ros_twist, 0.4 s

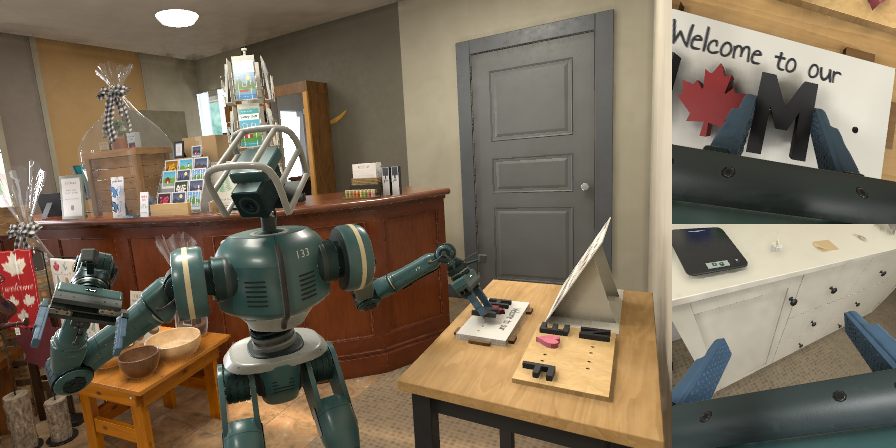R 366 -392 295, 90 -2 -44, 17 -90 40, 110. L 55 636 55, 45 35 -82, 62 -79 1, 52. Base. Camera 1184 -185 570, -94 30 -16, 32 94 -9

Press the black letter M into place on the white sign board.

right_twist: {linear: {x: 0.000, y: 0.000, z: 0.000}, angular: {x: 0.00, y: 0.00, z: 0.00}}
right_gripper: {position: 0.110}
left_twist: {linear: {x: 0.010, y: 0.004, z: -0.006}, angular: {x: 0.00, y: 0.02, z: -0.02}}
left_gripper: {position: 0.038}
cmd_vel: {linear: {x: 0.000, y: 0.000}, angular: {z: 0.000}}
